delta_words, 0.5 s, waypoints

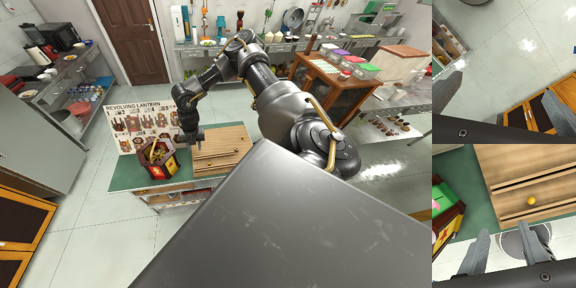R -108 575 438, 0 100 0, 99 0 13, 40. L -595 250 -105, 0 100 0, -65 0 -76, 110. Base. Head -49 51. Camera 748, 0 78 63, 100 0 0

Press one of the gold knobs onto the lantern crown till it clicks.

R right 69 down 104 away 1 ccw 2 L right 0 B500500500
